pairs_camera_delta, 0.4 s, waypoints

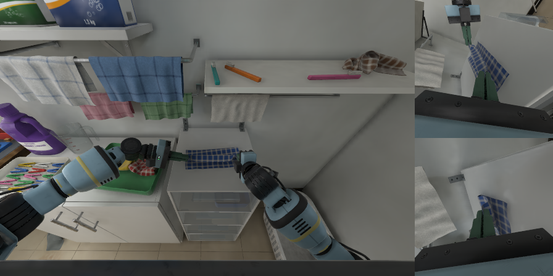R 139 82 599, -7 -23 97, 4 97 23, 2. L -94 85 591, 92 20 34, -34 83 44, 2. Base. Head 0 43. Camera 1398, 0 -73 -68

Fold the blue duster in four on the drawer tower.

R: position x=+1 y=+5 z=+1 rotation rx=+0.0 ry=+0.2 rz=+0.2 grip=-2 | L: position x=+0 y=+7 z=+1 rotation rx=+0.3 ry=+0.1 rz=+0.7 grip=-1 | base forward=+0 left=+0 turn_left=+0.0
